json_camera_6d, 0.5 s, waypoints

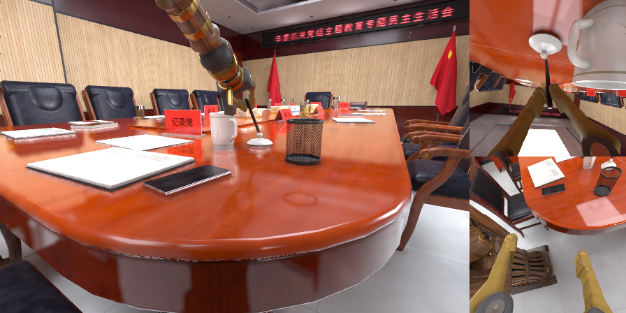R 224 -98 66, -58 57 59, 79 21 57, 100. L 38 -153 687, 37 32 87, -91 29 28, 8. Camera 140, -1 -97 -23
{"right": {"position": [0.224, -0.098, 0.066], "rotation": [-0.197, -0.796, 0.572, 0.792, 0.214, 0.571], "gripper": 0.100}, "left": {"position": [0.038, -0.153, 0.687], "rotation": [0.168, 0.902, -0.397, -0.913, 0.294, 0.281], "gripper": 0.008}}

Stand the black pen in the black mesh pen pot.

{"right": {"position": [0.224, -0.099, 0.066], "rotation": [-0.197, -0.797, 0.571, 0.793, 0.213, 0.571], "gripper": 0.100}, "left": {"position": [0.050, -0.142, 0.641], "rotation": [0.166, 0.898, -0.407, -0.913, 0.296, 0.280], "gripper": 0.000}}
